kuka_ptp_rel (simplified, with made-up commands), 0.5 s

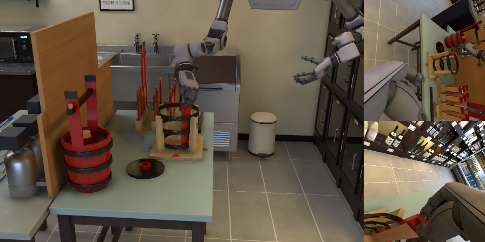R joints 28 5 69 23 -67 -57, 623 -283 250, 12 -22 -97, 67 73 -8, 3, tips 15 39 124, 21 57 125, 5 56 125, -12 43 56, -28 40 50. L joints -28 40 128 90 -60 55, 278 163 363, -30 -95 -8, -72 17 67, 96, tips 15 12 123, 26 -105 124, 5 -106 125, -16 -106 122, -40 -102 103. Torso joints 785. Base. Camera 2154 190 795, -89 -29 -37, -31 95 0

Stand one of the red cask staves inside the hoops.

R: PTP_REL {A1 -0.87, A2 0.54, A3 -0.93, A4 2.03, A5 2.60, A6 -1.20}
R: GRIP(0.0)
